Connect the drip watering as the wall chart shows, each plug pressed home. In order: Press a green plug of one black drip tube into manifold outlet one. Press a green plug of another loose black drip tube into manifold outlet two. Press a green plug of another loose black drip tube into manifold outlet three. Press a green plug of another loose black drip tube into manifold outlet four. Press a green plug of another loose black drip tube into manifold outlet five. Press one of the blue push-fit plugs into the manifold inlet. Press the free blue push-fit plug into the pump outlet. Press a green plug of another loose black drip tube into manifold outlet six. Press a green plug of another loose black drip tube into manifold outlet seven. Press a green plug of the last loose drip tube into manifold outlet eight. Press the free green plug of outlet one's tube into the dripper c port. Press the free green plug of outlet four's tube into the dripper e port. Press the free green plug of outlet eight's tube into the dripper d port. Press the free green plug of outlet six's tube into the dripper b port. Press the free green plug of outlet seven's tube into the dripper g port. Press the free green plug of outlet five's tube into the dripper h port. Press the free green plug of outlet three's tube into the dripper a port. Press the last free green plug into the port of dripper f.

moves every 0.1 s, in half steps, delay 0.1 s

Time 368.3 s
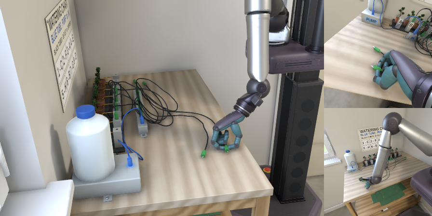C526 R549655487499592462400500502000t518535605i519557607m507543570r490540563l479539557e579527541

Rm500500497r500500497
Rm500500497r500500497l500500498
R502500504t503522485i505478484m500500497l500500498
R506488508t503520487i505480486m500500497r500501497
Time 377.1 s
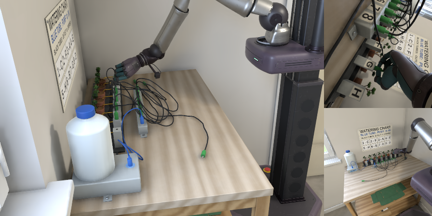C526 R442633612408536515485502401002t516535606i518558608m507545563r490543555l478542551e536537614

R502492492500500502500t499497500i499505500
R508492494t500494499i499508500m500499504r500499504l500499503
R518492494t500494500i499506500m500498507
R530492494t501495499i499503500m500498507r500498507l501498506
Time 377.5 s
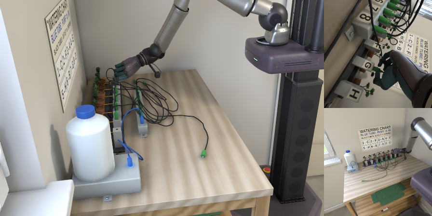C526 R443632611407535514485501401011t516529606i517566608m507544566r490542558l478541553e536535613

R538486496t502498500m500500506r500499504l500499503
R538482496t501501500i500499500m500500505r500500502l500500503
R528484498r500500502l500500502
hold
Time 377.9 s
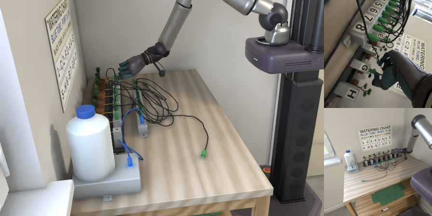C526 R449630610407535515485501401012t517527606i517565608m507543573r490541562l478540557e539531613

Rr500500502
Rr500500502l501500501
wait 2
Rr500499501l500499501
R508486494
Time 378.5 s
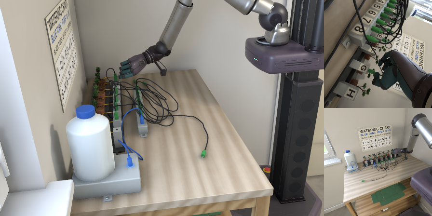C526 R449629610407535515485501401011t517528606i517565608m507543574r490541565l479539559e539531613

R518464484500502498500
R534448462494510488500
R553444433482524470500
R569454407470532456500
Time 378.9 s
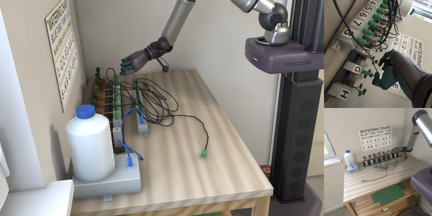C526 R454623604411542518479499402011t517528606i517565608m507543574r490540566l478539560e545521609

R577466393461536450500
R581482387457538450500
R581492383458542452500
R583500377458544456500
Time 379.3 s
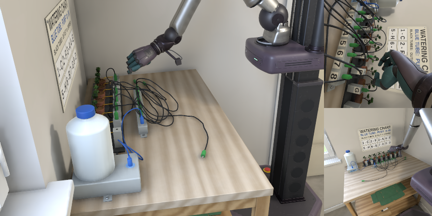C526 R468620585433570523455485412011t517528606i517565608m507543574r490540566l478539560e556508600

R585504373458546458500
R587510371460546460500
R587514373460548464500
R587518373460548468500
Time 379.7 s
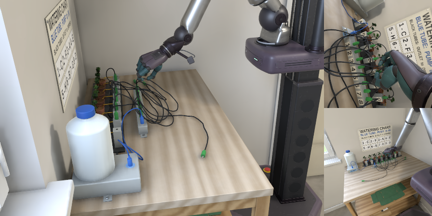C526 R484622561458589517428479434011t517528606i517565608m507543574r490540566l478539560e565504587

R587520373462548470500
R585522375462548472500
R585526377462548476500
R583528377462548478500
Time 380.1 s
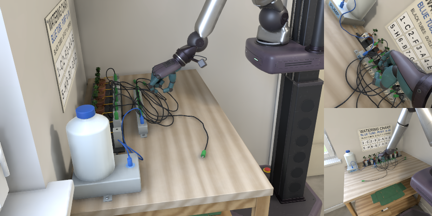C526 R499626538477597504409480463011t517528606i517565608m507543574r490540566l478539560e574505569

R583530377464548480500
R585534377464548482500
R585536377464548484500
R585540377464546482500
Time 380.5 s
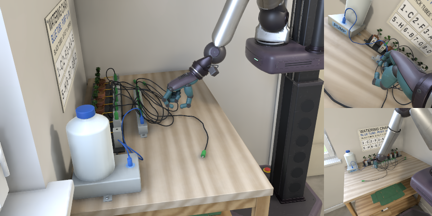C526 R514633514487598487401486494011t517528606i517565608m507543574r490540566l478539560e585510552

R583544379464542480500
R579546385466536482500
R573544397470532488500
R561540415476524494500
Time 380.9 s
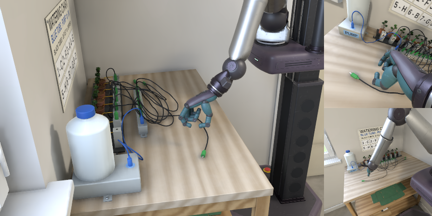C526 R528640493491595469402497520011t517528606i517565608m507543574r490540566l478539560e588518543

R547532438484516498500
R530522460
hold
hold
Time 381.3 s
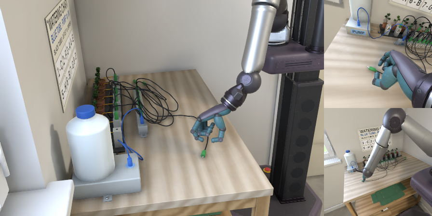C526 R534645483490593464404500527011t517528606i517565608m507543574r490540566l478539560e589524538

R502498502
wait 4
R500498504
hold
hold
hold
R490510498500502500500e498514490
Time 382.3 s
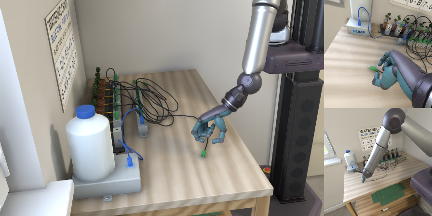C526 R534645483490592463404500526011t517528606i517565608m507543574r490540566l478539560e589524538

R482522492500504500500
R480536490
R484540492500504500500t501505500i501495500
R492538498
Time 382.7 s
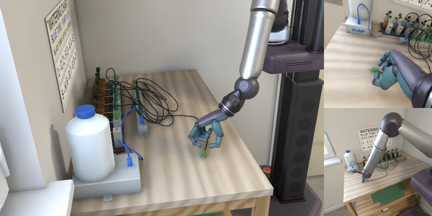C526 R530651482489593464404500529010t517529606i518564608m507543574r490540566l478539560e587529535

R498530500498502500500i501495500
R502520502t500502500i500495500
R502512502i500495500
Rt500497500i500499500
